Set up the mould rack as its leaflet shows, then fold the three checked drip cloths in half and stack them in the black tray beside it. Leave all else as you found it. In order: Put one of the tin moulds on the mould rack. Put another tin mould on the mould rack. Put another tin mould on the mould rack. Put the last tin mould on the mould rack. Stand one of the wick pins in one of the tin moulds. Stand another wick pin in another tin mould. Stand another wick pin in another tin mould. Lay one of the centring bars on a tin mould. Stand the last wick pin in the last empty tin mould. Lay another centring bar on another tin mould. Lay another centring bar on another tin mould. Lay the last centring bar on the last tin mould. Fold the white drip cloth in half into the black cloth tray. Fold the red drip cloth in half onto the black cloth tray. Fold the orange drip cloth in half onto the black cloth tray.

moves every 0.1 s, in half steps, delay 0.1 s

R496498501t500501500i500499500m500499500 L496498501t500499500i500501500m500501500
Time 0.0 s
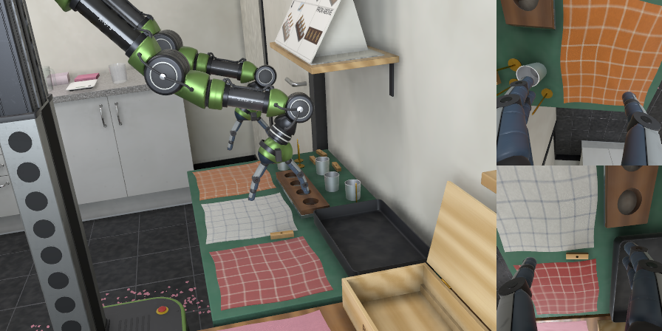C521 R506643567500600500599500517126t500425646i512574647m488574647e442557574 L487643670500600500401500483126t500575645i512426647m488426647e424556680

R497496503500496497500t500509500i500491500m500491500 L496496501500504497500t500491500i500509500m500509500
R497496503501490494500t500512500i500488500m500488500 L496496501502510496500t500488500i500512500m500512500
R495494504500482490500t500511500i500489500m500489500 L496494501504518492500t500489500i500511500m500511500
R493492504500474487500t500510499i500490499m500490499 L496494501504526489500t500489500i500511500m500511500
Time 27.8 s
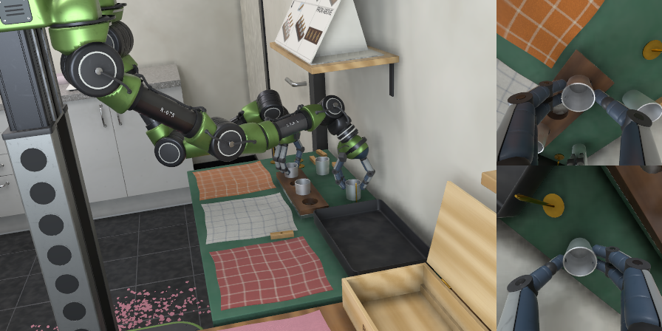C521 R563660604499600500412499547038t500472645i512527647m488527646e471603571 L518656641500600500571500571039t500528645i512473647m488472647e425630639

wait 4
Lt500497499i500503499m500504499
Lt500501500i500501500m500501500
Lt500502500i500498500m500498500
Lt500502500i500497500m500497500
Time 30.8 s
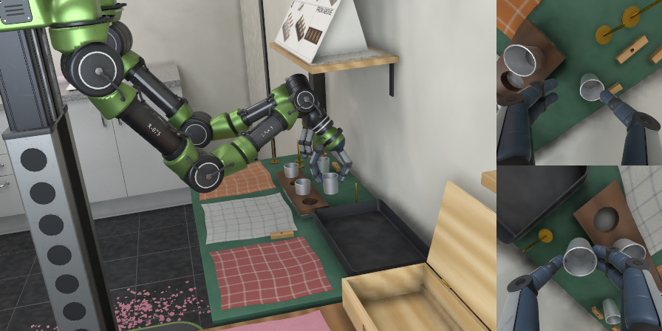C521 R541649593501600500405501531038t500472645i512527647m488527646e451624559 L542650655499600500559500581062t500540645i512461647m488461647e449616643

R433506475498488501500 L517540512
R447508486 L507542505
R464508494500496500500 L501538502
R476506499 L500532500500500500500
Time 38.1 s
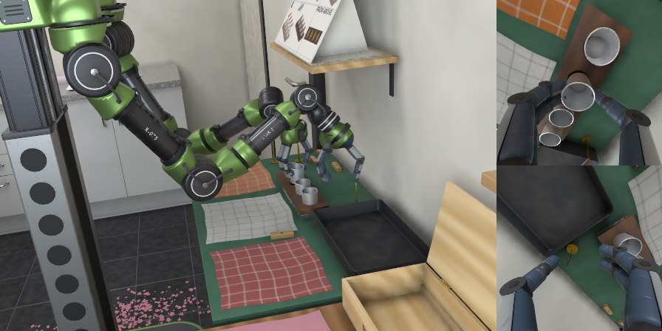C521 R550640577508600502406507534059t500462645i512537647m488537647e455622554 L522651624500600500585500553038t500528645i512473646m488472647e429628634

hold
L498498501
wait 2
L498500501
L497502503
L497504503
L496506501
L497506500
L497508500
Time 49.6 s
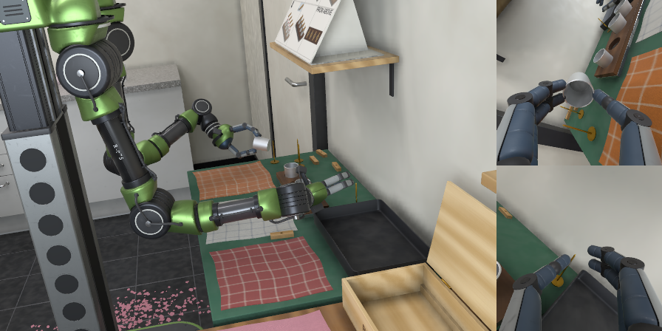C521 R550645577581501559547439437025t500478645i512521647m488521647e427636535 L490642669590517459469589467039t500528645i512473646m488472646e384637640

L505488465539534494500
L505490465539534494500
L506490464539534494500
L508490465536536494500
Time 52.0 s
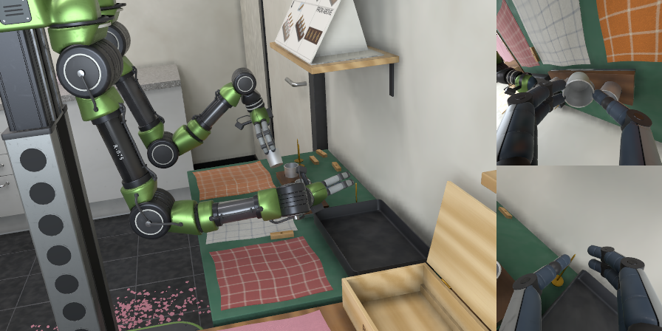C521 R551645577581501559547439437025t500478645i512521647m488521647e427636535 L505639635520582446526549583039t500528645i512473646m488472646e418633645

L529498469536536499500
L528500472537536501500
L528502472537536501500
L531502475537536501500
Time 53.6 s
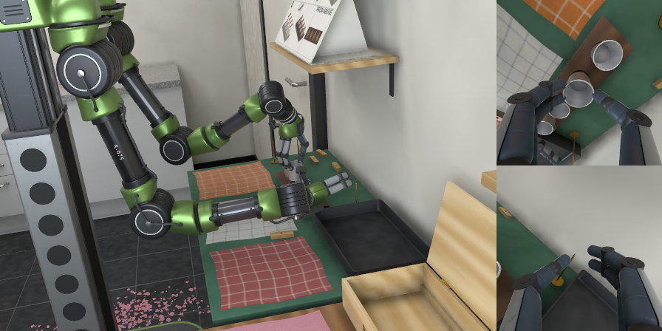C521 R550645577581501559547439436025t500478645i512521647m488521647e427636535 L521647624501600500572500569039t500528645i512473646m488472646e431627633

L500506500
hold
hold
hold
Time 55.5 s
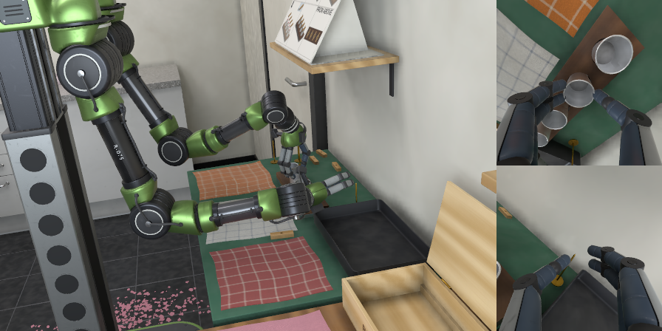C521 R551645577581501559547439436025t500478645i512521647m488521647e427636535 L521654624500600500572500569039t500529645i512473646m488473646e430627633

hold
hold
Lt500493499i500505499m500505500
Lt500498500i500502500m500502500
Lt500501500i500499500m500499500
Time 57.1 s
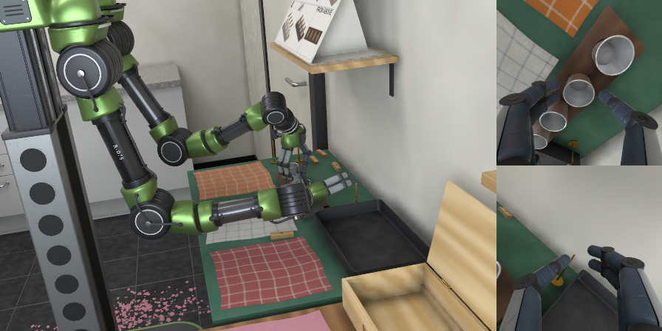C521 R551645577581501559547439436025t500478645i512521647m488521647e427636535 L521654624500600500572500569058t500538646i512464646m488463647e430627633

L496466501497498500500
L494460502494496499500
L488460507489490499500
L483464511480486498500
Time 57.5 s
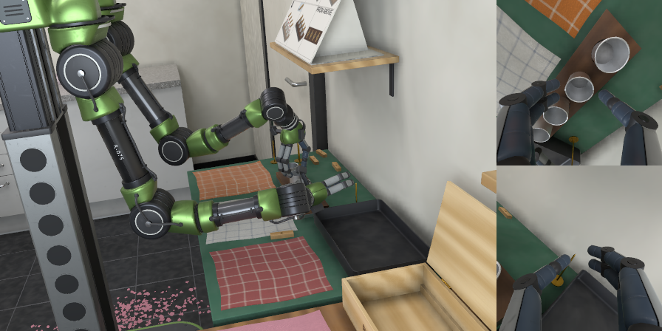C521 R551645577581501559547439436025t500478645i512521647m488521647e427636535 L521649624501600498571501570058t500538646i512464646m488463647e431627633

L477470516472478497500
L472478520466474497500
L469484523463470496500
L468486524462470495500
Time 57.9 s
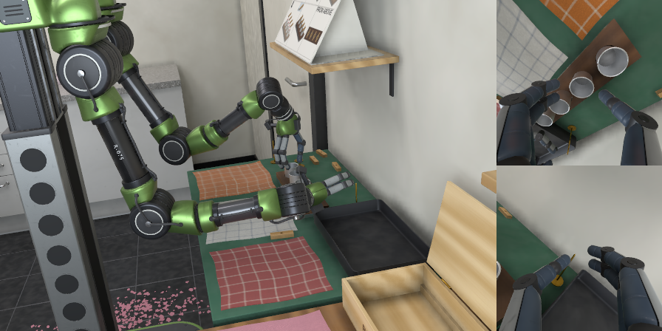C521 R551645577581501559547439437025t500478645i512521647m488521647e427636535 L518645626504599483562511577058t500538646i512464646m488463647e429628637

L467488527461468496500
L467490527461468496500
L467492529462466498500
L467492529462466498500
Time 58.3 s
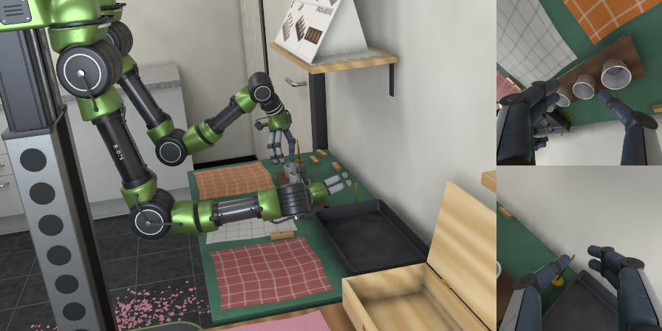C521 R550645577581501559547439437025t500478645i512521647m488521647e427636535 L513643630511593464549527583058t500538646i512464646m488463647e424631642

L467494529463466499500
L468492531462466498500
L470494532463466499500
L468494534463464499500
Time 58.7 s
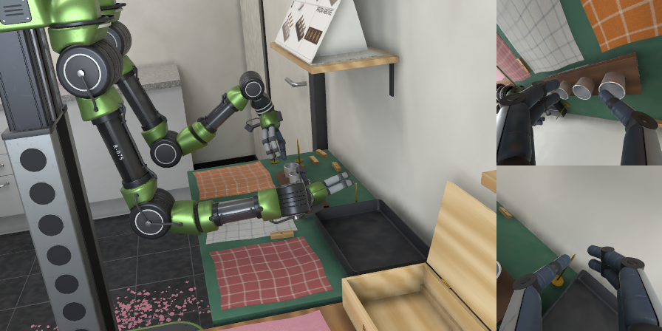C521 R550645577581501559547439437025t500478645i512521647m488521647e427636535 L508642634520583448533544584058t500538646i512464646m488463647e417633646

L470496532463464502500
L471496534463464502500
L471498534463464502500
L472498536464464501500
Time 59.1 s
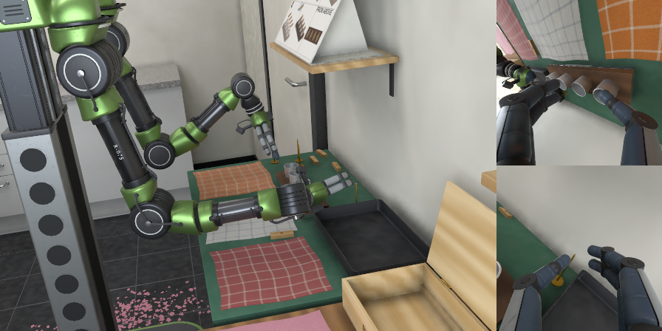C521 R550645577581501559547439437025t500478645i512521647m488521647e427636535 L504641639532571437516561578058t500538646i512464646m488463647e410635648

L472500536464464501500
L472498536464464501500
L472500536464464504500
L474500534464464504500
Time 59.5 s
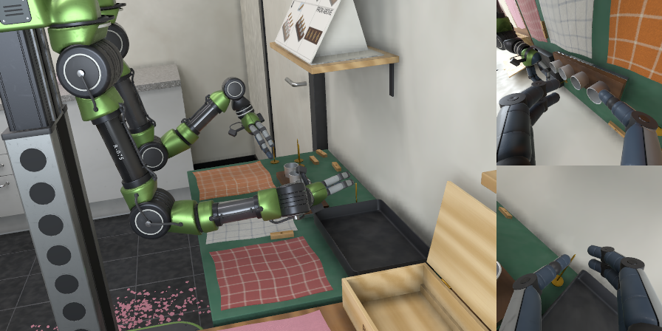C521 R550645577581501559547439437025t500478645i512521647m488521647e427636535 L500640645545558432501575566058t500538646i512464646m488463647e402637649

L477500535464464504500
L477500535464464504500
L478500536463464505500
L477502535464466506500
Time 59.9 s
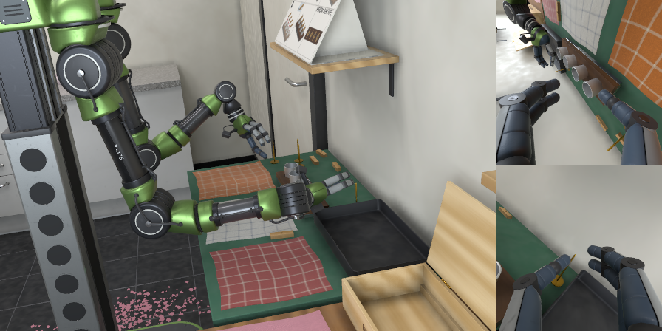C521 R550645577581501559547439437025t500478645i512521647m488521647e427636535 L497640650557546432488587548058t500538646i512464646m488463647e395637647

L479502535464466506500
L479504535464466506500
L482504535464464506500
L482504535464464506500
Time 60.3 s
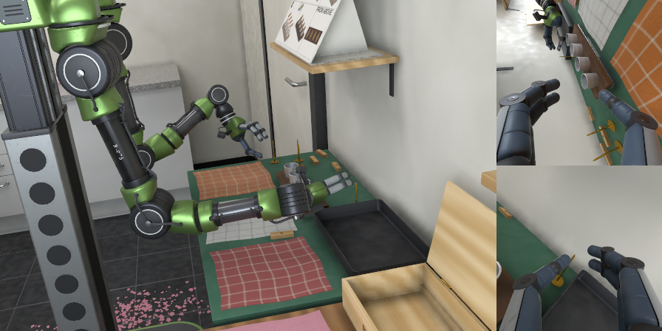C521 R550645577581501559547439437025t500478645i512521647m488521647e427636535 L494641656569534436478594526058t500538646i512464646m488463647e391638645

L484504534464464506500
L484506534464466506500
L485506533462466508500
L487506534462466508500
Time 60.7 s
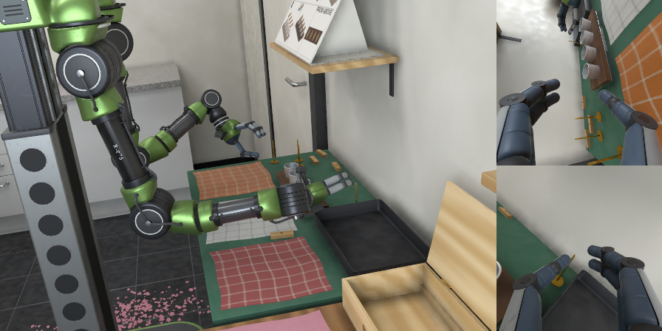C521 R550645577581501559547439437025t500478645i512521647m488521647e427636535 L492641662580525445471596502058t500538646i512464646m488463647e387638643

L488506533462466508500
L488506533462468508500
L490506532461468506500
L491508530461468506500
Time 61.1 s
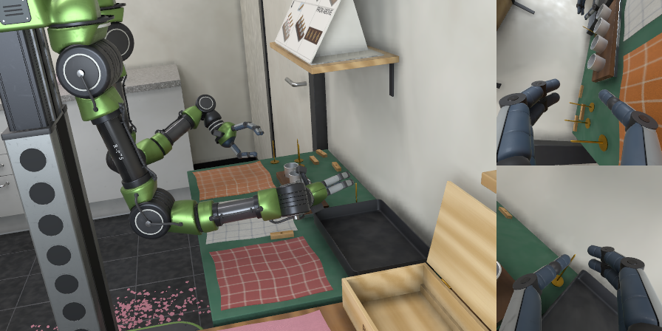C521 R550645577581501559547439437025t500478645i512521647m488521647e427636535 L491642668588518456469592476058t500538646i512464646m488463647e384637640

L494508531461468506500
L497508531461468509500
L496508529461470509500
L497510528459470510500
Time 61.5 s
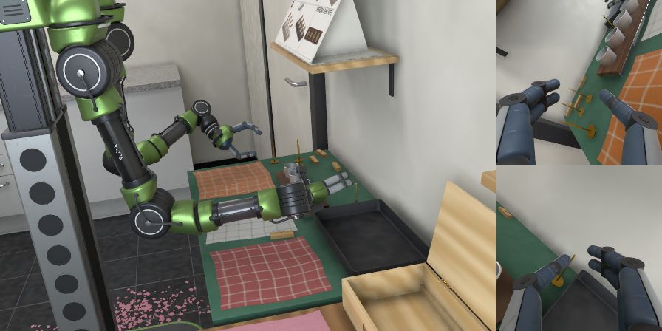C521 R550645577581501559547439437025t500478645i512521647m488521647e427636535 L490644673594513469472583451058t500538646i512464646m488463647e383637638

L498510530459470507500
L500510528459470507500
L503510529459472507500
L504510527458472506500
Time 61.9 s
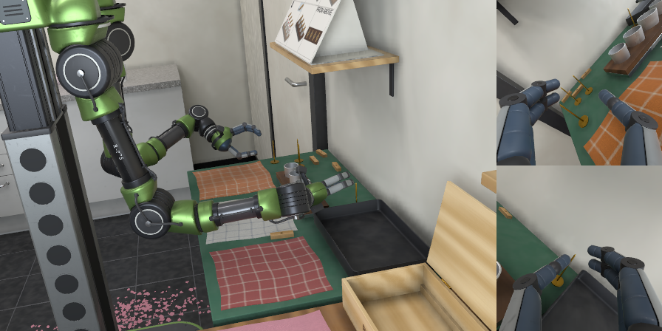C521 R550645577581501559547439437025t500478645i512521647m488521647e427636535 L490645678598512482478568430058t500538646i512464646m488463647e382637637

L506512526457472507500
L507512525457474507500
L508512522459476507500
L509512521461478506500
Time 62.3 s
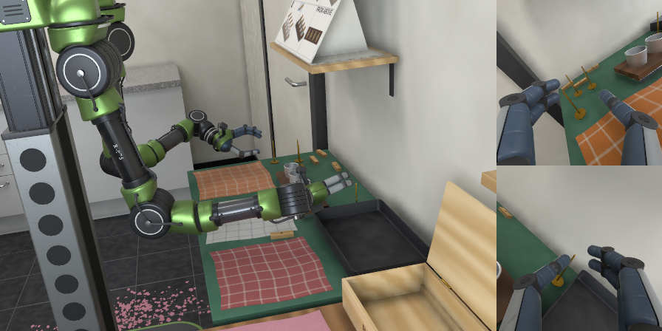C521 R550645577581501559547439437025t500478645i512521647m488521647e427636535 L492647682599514494488549413058t500538646i512464646m488463647e382637636

L507510518467480504500
L506508513474484503500
L502504509484490503500
hold
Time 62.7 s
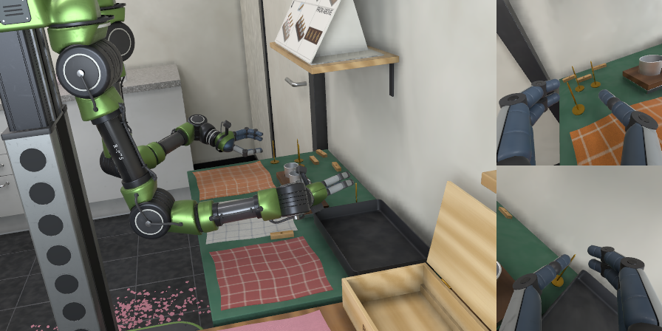C521 R550645577581501559547439437025t500478645i512521647m488521647e427636535 L493649686599516502497532405058t500538646i512464646m488463647e382637636

hold
hold
hold
R500500500504502505500 L501500502497498500500t500492500i500508500m500508500
R501502502510504510500 L504500502493496498500t500488500i500512500m500512500
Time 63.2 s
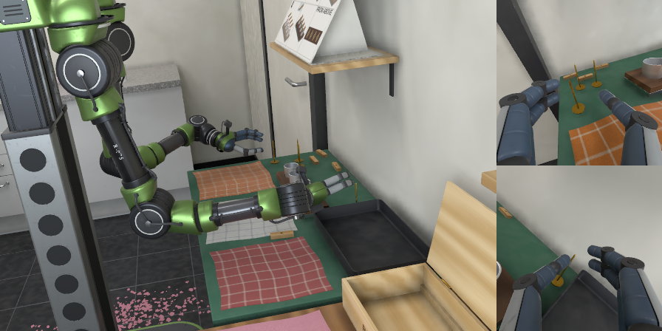C521 R551645577581502559547439436025t500478645i512521647m488521647e427636535 L493649686599516503498530405056t500537646i512464646m488464647e382637636

R504506505517508517500 L507504505489494499500t500488500i500512500m500512500
R505508506523510522500 L509506508483492498500t500488500i500512500m500512500
R508510509527510527500 L512506508479490499500t500497499i500502500m500503499
R508512509530512530500 L514508511476488499500t500493498i500505499m500505499
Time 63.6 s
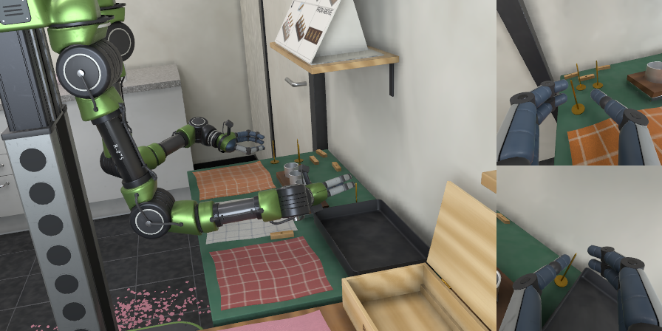C521 R552647578583505555550452428025t500478645i512521647m488521647e427635535 L495650687599516505502522402029t500524646i512478647m488477647e382637637

R509512511531512532500 L516508510476488499500t500499500i500501500m500501500
R508514509531514532500 L517508512476488499500t500496500i500503500m500503500
R508512509532514530500 L518508509477490498500t500499501
R509512511532514530500 L518508509480490498500t500498500
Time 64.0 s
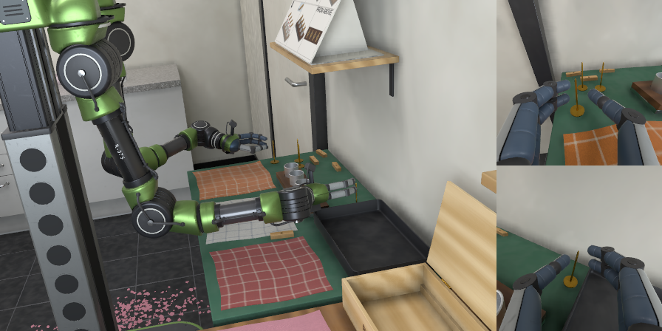C521 R553649579586510550551474418025t500478645i512521647m488521647e428635536 L498652689598517510508509401024t500521645i512479646m488479646e383637638

R510514510530512530500 L516506507484492500500t500495498i500504499m500504499
R513512510527510527500 L518506506489494499500t500499500i500501500m500501500
R513512510521508519500 L517504505t500501500
R516510510514506514500 L518502503496498498500
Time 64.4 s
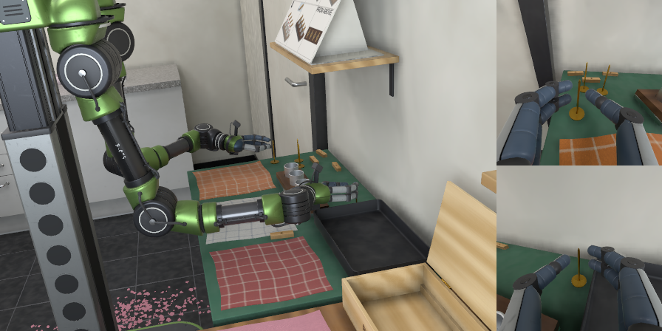C521 R556652581587516547548495412025t500478645i512521647m488521647e429635536 L501653690598517512512501401020t500519645i512481646m488481646e384637639

R517508512 L515502503t500502501
R519508510504502505500 L513502503
R515506509 L508502501
R511506507 L507500499
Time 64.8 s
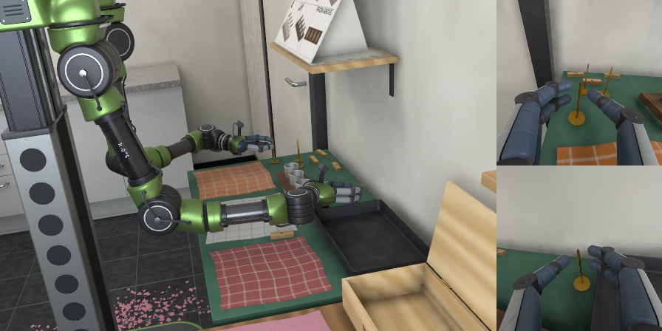C521 R559653583587518546547500412025t500478645i512521647m488521647e432634537 L503654691598517512512500401023t500521646i512481646m488481646e385638641

hold
hold
hold
R500498500
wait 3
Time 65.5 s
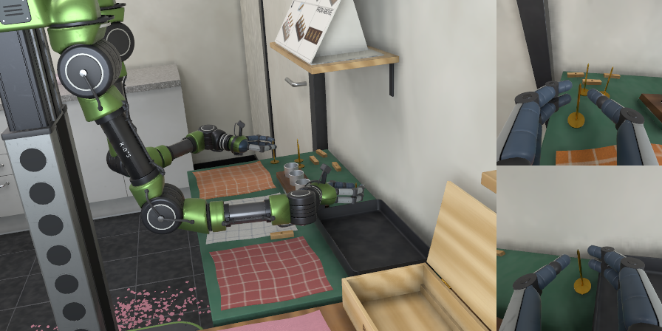C521 R560654583587518546547500412025t500478645i512521647m488521647e434634537 L504654691598517512512500401023t500521646i512481646m488481646e386638641

Rt500504500i500495500m500495500 Lt500495500i500503501m500503501
Rt500505500 Lt500494500i500504501m500504501
Rt500505500i500494500m500494500 Li500505500
Rt500505500i500494500m500494500 Lt500494500i500506500m500506500
Rt500505500i500494500m500494500 Lt500494500i500506500m500506500
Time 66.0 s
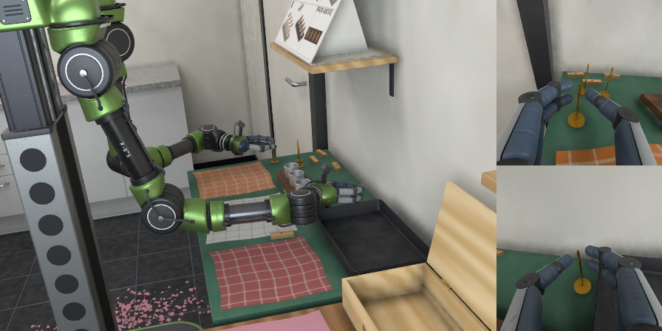C521 R560654583587518546547500412016t500483645i512516647m488516647e434634537 L504654691598517512512500401014t500515646i512485647m488484647e386638641

Rt500505500i500494500m500494500 Lt500494500i500506500m500506500
Rt500505500i500494500m500494500 Lt500494500i500506500m500506500
Rt500505500i500494500m500494500 Lt500494500i500506500m500506500
Rt500505500i500494500m500494500 Lt500498499i500502499m500502499
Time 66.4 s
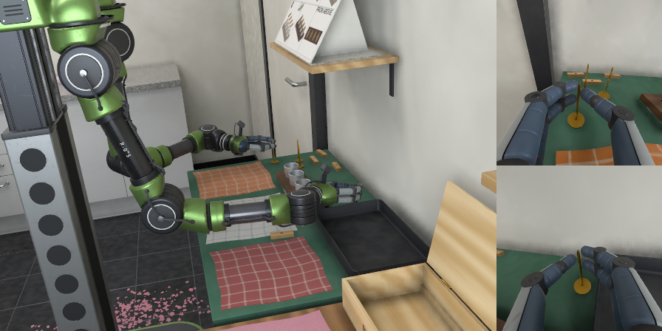C521 R560654583587518546547500412003t500488646i512509647m488509647e434634537 L504654691598517512512500401002t500509646i512491647m488491647e386638641

Rt500501500i500498500m500498500 Lt500495497i500504497m500504497
Rt500503498i500497498m500497498 Lt500493496i500506497m500505497
Rt500507497i500495497m500494497 Li500505498
Ri500496497m500495497 Li500506498m500506498
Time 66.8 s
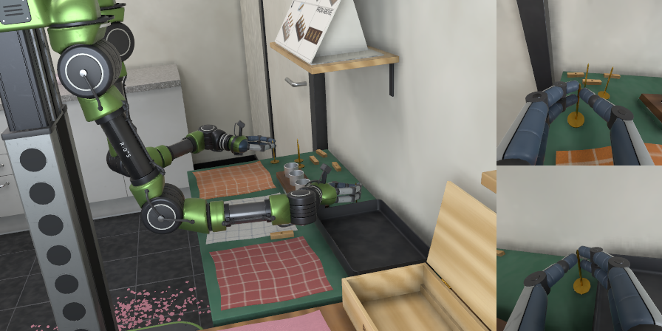C521 R560654583587518546547500412000t500490646i512506647m488508647e434634537 L504654691598517512512500401000t500508645i512491647m488491647e386638641

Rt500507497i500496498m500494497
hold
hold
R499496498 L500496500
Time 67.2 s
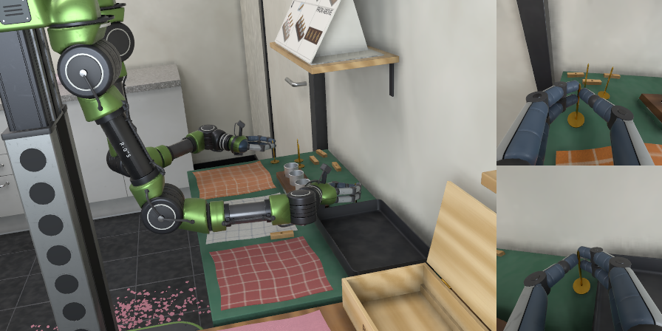C521 R560654583587518546547500411000t500491645i512506646m488507647e434634537 L504654691598517512512500401000t500508645i512492647m488492647e386638641

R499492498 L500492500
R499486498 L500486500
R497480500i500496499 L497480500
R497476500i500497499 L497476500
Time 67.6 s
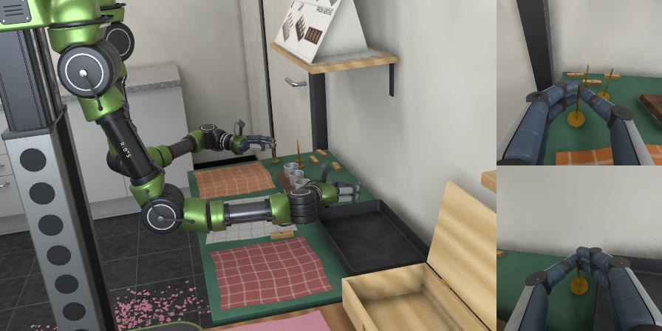C521 R560653583587518546547500411000t500494643i512504645m488504645e433634537 L504653691598517512512500401000t500508645i512492647m488492647e386638641

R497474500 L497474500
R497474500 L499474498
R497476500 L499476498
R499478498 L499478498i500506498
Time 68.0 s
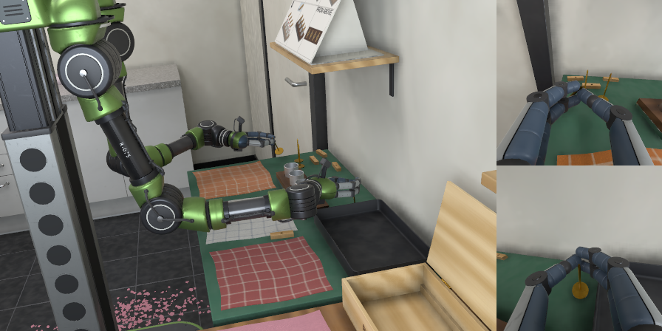C521 R560649583587518546547500411000t500494643i512504645m488504645e433634537 L504649691598517512512500401000t500505644i512493647m488496645e385638641

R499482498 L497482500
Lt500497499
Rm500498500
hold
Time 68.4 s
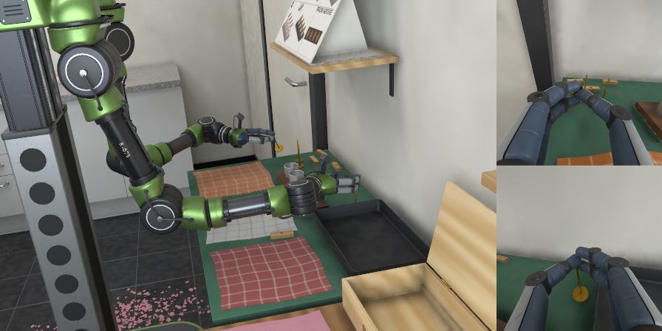C521 R560647583587518546547500411000t500494643i512504645m488504645e433634537 L504646691598517512512500401000t500506644i512493647m488496645e385638641

hold
Rm500498499 L501494492493500504500
L502490483488500507500t500497499i500505498
L503484472477500513500m500501500
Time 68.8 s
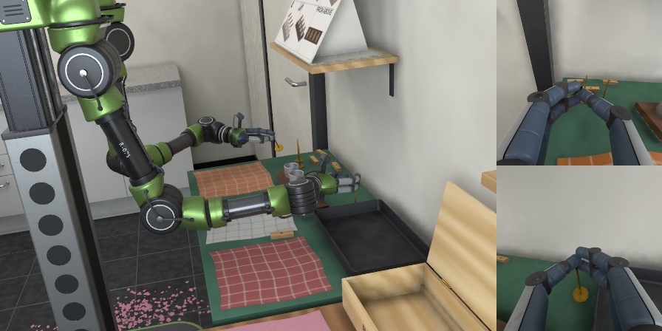C521 R560646583587518546547500411000t500494643i512504645m488503645e433634537 L504646690598518512512499401000t500506645i512493647m488496645e385638641

Rt500500501i500499500m500500501 L504480463471500516500t500498499i500504498
Rt500499501i500500501m500501500 L505474455464500519500
Ri500499500 L505472449461500522500
Rt500501500m500499500 L507470448459500523500t500498500
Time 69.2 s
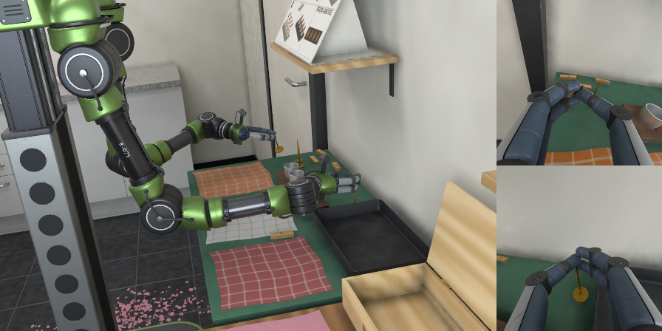C521 R560646583587518546547500411000t500493644i512504646m488504646e433634537 L505643684596528508513484402000t500506645i512493647m488496646e384637641

Rt500502499i500498499m500498500 L507472445459500523500
Rt500504498i500496498m500496499 L510472443462500520500
Rt500501500i500499500m500499500 L512474436466500518500t500498499m500500499
Ri500499500 L516474428475502513500
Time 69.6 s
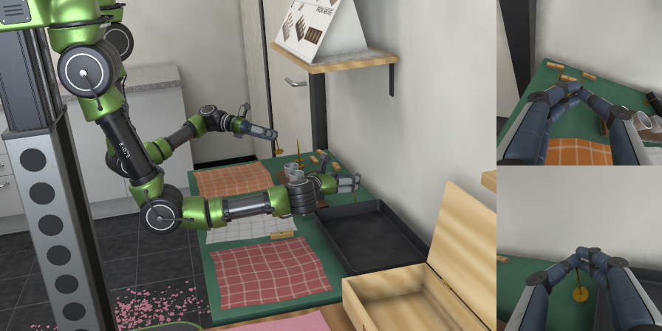C521 R560646583587518546547500411000t500494644i512503646m488503646e433634537 L507639676591541501517465408000t500506645i512493646m488496646e384637641

L518476418481502508500
Ri500498499m500499499 L522478407
Rt500502499 L525480402494500502500
Rm500498499 L525482402
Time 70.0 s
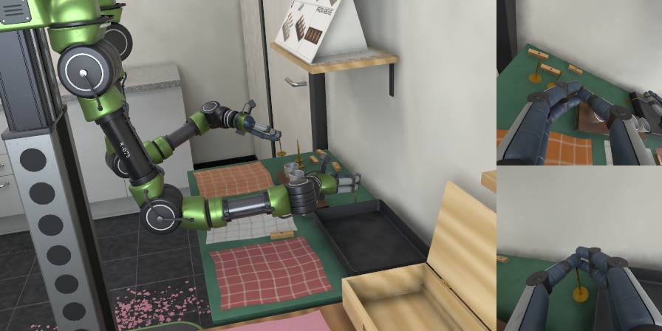C521 R560646583587518546547500411000t500494645i512504646m488504646e433634537 L510636662589546496519456412000t500506645i512493646m488495645e382637641

L525484404
L522490413
R498498501 L518494424
L513498440
